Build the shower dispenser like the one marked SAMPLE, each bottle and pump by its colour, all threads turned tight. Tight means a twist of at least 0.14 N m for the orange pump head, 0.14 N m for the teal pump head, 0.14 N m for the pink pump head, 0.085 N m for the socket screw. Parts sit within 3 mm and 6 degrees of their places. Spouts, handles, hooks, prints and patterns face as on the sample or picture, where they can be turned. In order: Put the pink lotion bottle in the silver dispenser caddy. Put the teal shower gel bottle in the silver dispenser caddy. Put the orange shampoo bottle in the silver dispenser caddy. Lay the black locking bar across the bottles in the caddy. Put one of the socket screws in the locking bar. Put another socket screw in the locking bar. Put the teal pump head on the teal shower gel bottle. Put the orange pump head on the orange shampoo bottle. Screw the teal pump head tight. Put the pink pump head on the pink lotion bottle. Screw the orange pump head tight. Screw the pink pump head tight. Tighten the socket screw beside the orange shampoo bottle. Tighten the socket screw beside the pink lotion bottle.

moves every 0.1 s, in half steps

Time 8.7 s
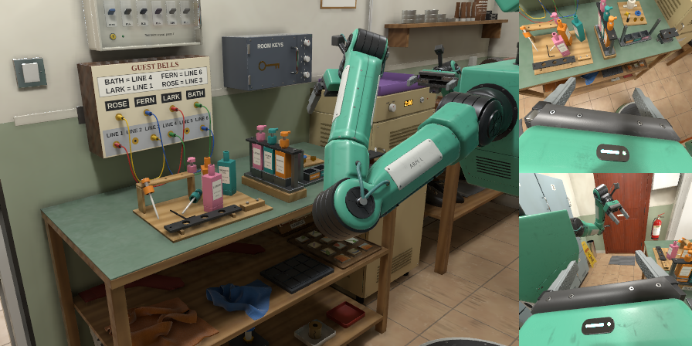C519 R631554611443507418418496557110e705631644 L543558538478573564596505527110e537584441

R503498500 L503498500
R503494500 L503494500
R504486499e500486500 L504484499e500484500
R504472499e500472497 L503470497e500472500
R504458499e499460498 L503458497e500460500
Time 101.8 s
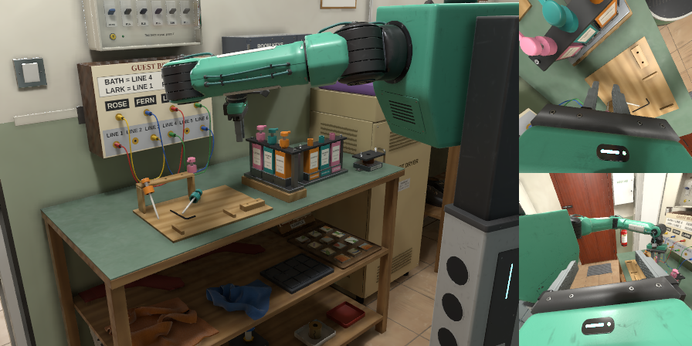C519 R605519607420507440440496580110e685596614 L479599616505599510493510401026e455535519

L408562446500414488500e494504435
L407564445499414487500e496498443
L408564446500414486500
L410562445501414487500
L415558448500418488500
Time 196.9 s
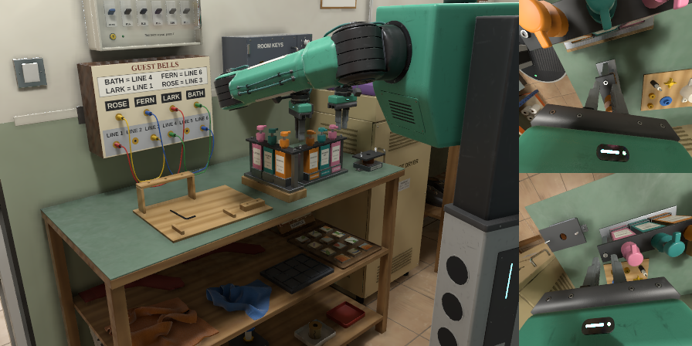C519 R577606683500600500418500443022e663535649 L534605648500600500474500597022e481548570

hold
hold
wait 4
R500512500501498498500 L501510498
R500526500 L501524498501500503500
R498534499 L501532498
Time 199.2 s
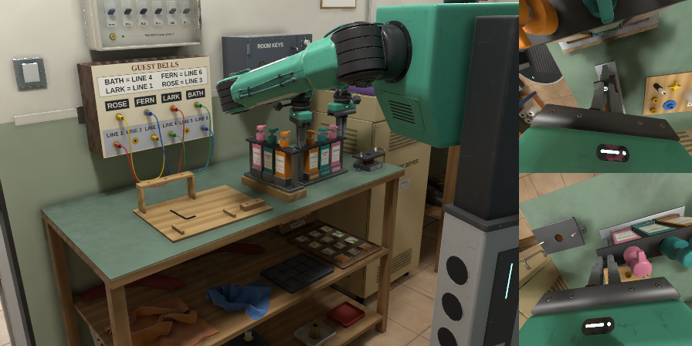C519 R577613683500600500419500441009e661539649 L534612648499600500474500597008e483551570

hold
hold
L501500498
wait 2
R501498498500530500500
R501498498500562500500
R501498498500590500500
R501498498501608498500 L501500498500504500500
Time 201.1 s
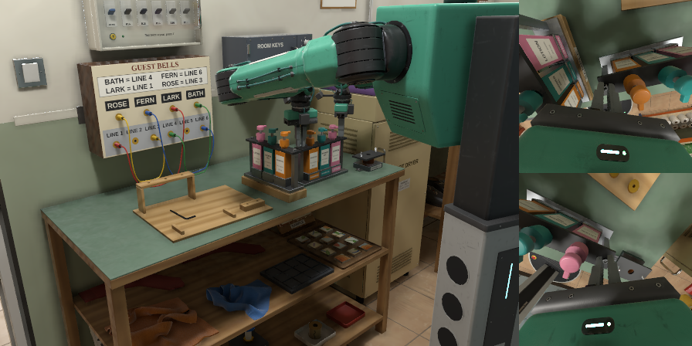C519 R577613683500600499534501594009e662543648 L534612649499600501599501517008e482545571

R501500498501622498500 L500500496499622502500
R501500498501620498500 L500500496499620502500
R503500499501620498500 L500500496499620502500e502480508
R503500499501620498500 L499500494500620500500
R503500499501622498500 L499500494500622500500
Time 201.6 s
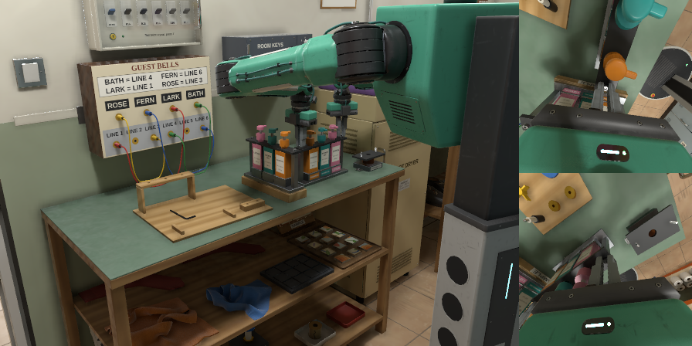C519 R576613683500600499599500513009e662546647 L534612649500600501562501421008e481540572

R503500499501622498500 L499502494499622502500
R503500499501622498500 L499502494499620502500
R503500499501620498500 L498502496499620502500
R503500499501620498500 L498502496501622503500
R503500499501616498500 L499502497501620503500
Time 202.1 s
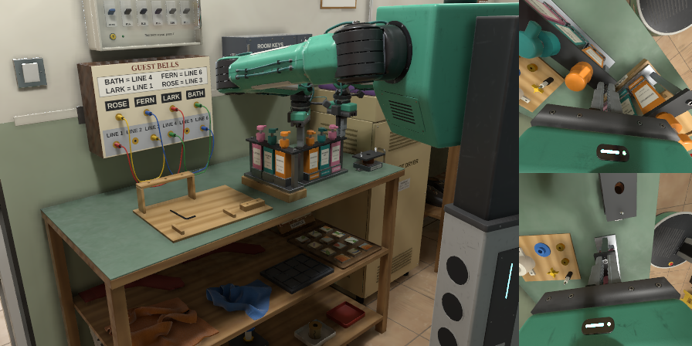C519 R576613683500600500557500418009e662549646 L534612648500600500459500409008e481538573

R503500499501602498500 L499502497499620502500
R504500498501576498510 L499502497500620500500
R504500498500518500508 L499502497500620500500
R501500498500460500500 L499502497502618501500e505488508
R499498497500416500500 L501502498502602501500
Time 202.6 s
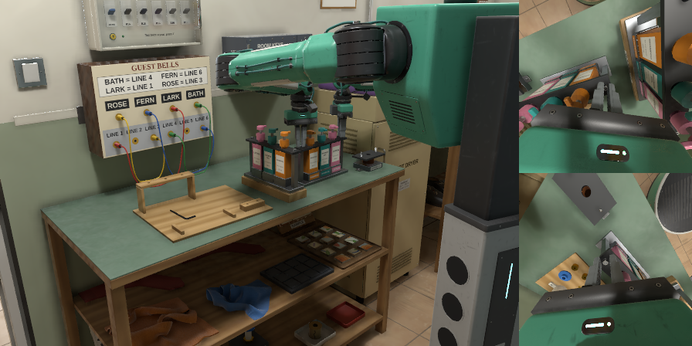C519 R577614683500600500522500402017e662551646 L534612648499600500400499492008e481535574

R499496497500392500500 L501502498500580500500
R501496498500384500500 L501502498500546500500
R501498498500382500500
R501500498499384502500
R500498500499384502500
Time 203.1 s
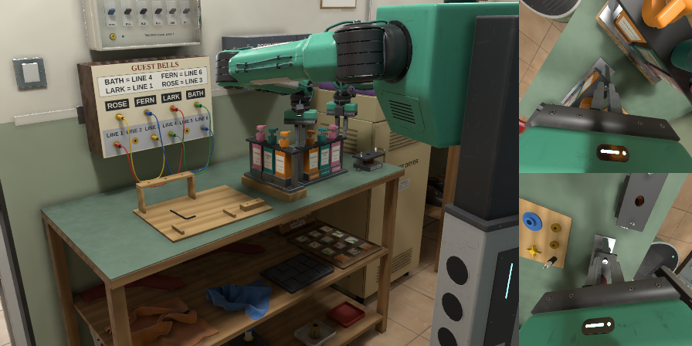C519 R577614683500600500595500467017e662547647 L534612648499600500404499529008e481534574

R501498498500384500500
R499498497500382500500
R501498498500382500500
R501496498500384500500
R501496498499384502500
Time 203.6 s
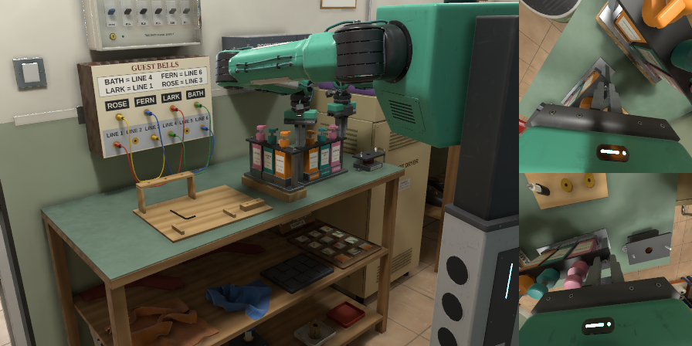C519 R577613683501600500575499566017e662544648 L534612648499600500404499529008e481534574

R501498498499384502500
R503498499500384500500
R501498498500382500500 L501502498500496500510
R499498497499384502500 L501502498500472500509
R501498498499384502500 L501502498500442500500
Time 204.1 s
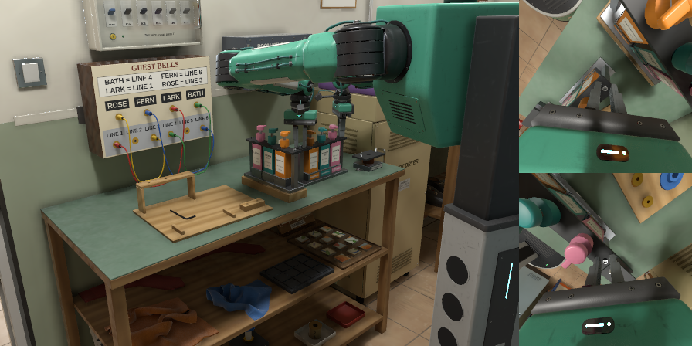C519 R576614683501600499479501598017e662542648 L534613648499600500402499522017e481535574

R501498498502384501500 L502496497500414500500
R502498497502382501500 L502496497500394500500
R502498497500382500500 L501496498500386500500
R501498498498382499500 L501498498500382500500
R501498498500382500500 L501498498500382500500
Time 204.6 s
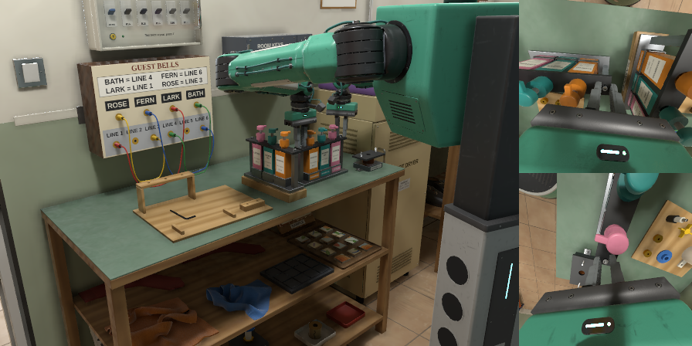C519 R577614683501600500405501530017e662540648 L534613648499600500423500436017e481537573

R501498498500384500500 L501500498500382500500
R501496498500384500500 L501498498500384500500
R501496498499386502500 L501498498500382500500
R501498498499400502500 L501498498500382500500
R501500498500428500483 L501498498500384500500
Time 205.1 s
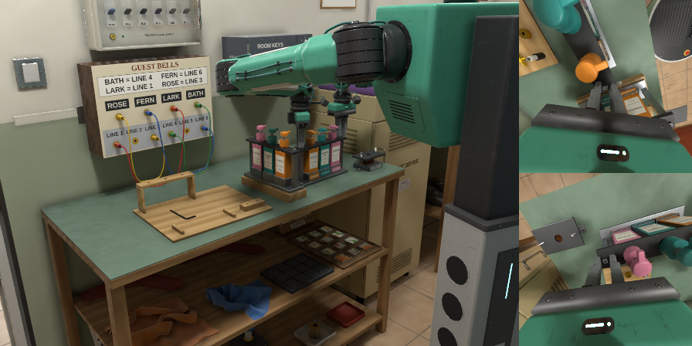C519 R577613683500600499423500436017e662539649 L534613648499600500519500402017e481540572

R501498498501484498500 L501498498500384500500e505508503
R502498497501540498500 L501498498500382500500
R502498497500584500500 L501498498500382500500
R502498497500606500500 L502498497500384500500
R502498497500616500500 L502498497500382500500
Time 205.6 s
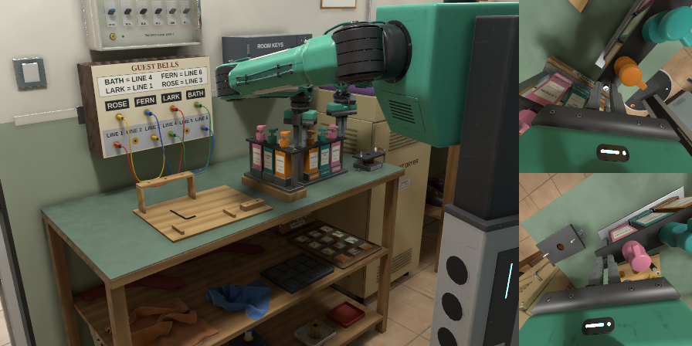C519 R576614683501600500405500468009e661539649 L534613648499600500595501468017e481543572

R502498497500618500500 L501498498500384500500
R502498497500616500500 L501498498500384500500
R502498497500616500500 L501498498500384500500
R501498498500616500500 L501498498500384500500
R501498498500618500500 L501498498500382500500
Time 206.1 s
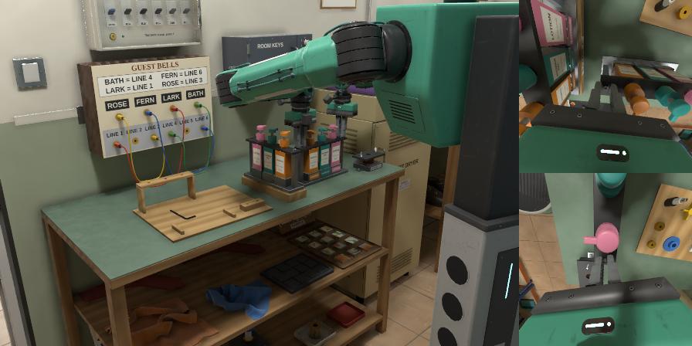C519 R577614683500600500426500567009e662541648 L534613648499600500575500566017e482547571

R499498497500618500500 L501498498500382500500e506514502
R499498497500618500500 L501498498500382500500
R501498498500618500500 L501498498500382500500
R501498498500616500500 L499500497500386500500
R501500498501616498500 L499500497500404500500
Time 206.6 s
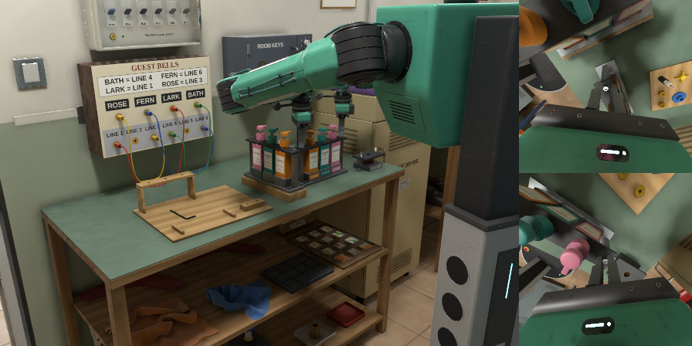C519 R577614683500600500522500598009e662543648 L534613648499600500479499598017e483551570

R500500500501618498500 L501498498500428500483
R500500500500618500500 L501498498500484500500
R500500500502618501500 L501498498500540500500
R500500500503618499500 L501498498500584500500
R502500501501616498500 L501498498500606500500
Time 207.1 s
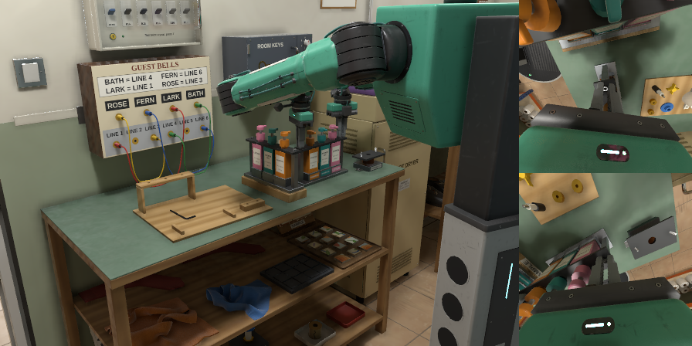C519 R577614683500600500596500529009e662546647 L534613648499600500479499598009e483552570

R502500501500618500500 L501498498500616500500
R503500499501618498500 L502498497500618500500e499478509
R503500499501618498500 L502498497500618500500
R503500499501616498500 L502498497500618500500
R503500499501618498500 L500498496500618500500
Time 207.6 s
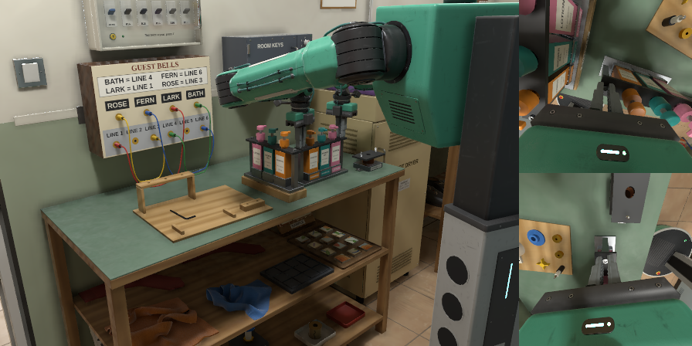C519 R576614683501600499572499431009e662549646 L534613649500600500575500566009e482547571

R504500500501610498500 L500498496500610500500
R504500500501572498500 L500498496500570500500
L500498496499528502500
hold
hold
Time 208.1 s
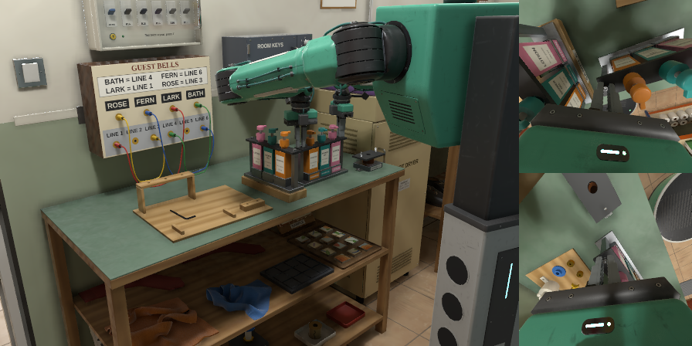C519 R576614683501600499527499404009e662550646 L534613649499600500598501519009e482545572

R506500499500528500500 L500498496500546500500
R506500499500546500510 L500498496500592500500
R506500499501512498508 L500498496500614500500
R502500497501460498500 L500498496501616503500e502482508
R499498497500416500500 L500498496502616501500
